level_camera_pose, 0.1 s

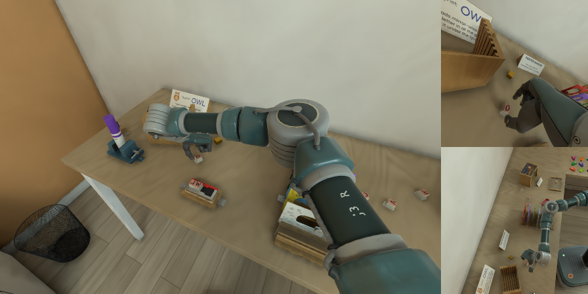R -78 489 463, 0 100 0, 78 0 63, 25, tips 15 19 124, 15 75 126, 7 44 74, -10 40 66, -21 39 60. Base. Camera 1333, 0 71 71, 100 0 0
R480622366500600500578500563025t500500500i500500500m500500500r500500500l500500500 B500500500

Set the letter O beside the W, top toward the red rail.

R480623366500600500578500563024t500503500i500497500m500500499r500500499
